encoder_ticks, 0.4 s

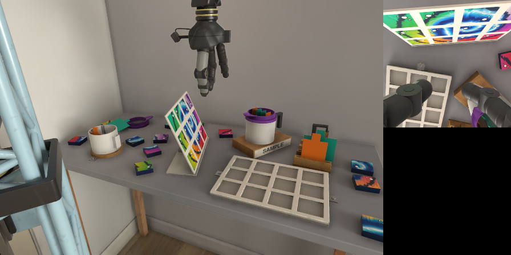R joints 93 16 16 110 -4 55 -30, 177 -559 248, 1 1 -100, 72 -70 0, 36, tips 0 -31 176, 30 125 157, 0 29 178, -30 122 159. Torso joints 445. Base. Camera -460 -209 420, 84 -38 -39, -43 -90 -5
3101,2225,2234,3302,1999,2676,1706,36,0,-31,176,30,125,157,0,29,178,-30,122,159,445,0,0,2048

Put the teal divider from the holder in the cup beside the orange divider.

3199,2333,2278,3149,1936,2730,1328,36,0,-32,176,30,125,157,0,29,178,-30,125,156,444,0,0,2048
